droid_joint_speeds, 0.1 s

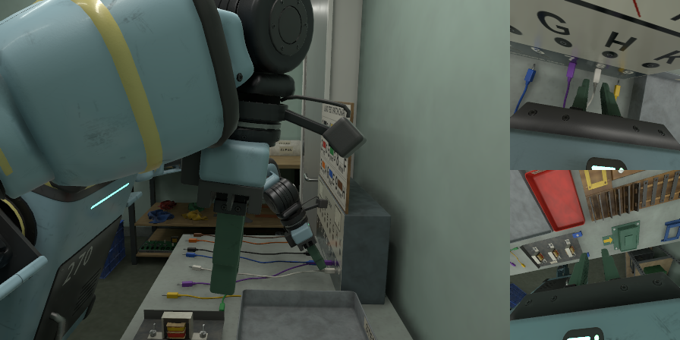R joints 150 61 -97 102 -60 115 -132, 398 -347 354, -12 1 -99, -1 -100 -1, 25. L joints 119 54 -112 107 60 -57 66, 580 285 74, 51 -1 -86, 1 -100 1, 22. Torso joints 441. Base. Camera 433 -666 508, -3 98 -19, 100 3 0

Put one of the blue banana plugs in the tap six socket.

[-0.02, -0.01, -0.01, 0.00, -0.01, -0.01, 0.00, 0.77, 0.17, 0.54, -0.03, 0.20, 0.18, 0.08, -0.53, 0.78, 0.004, 0.000, 0.000, 0.00]
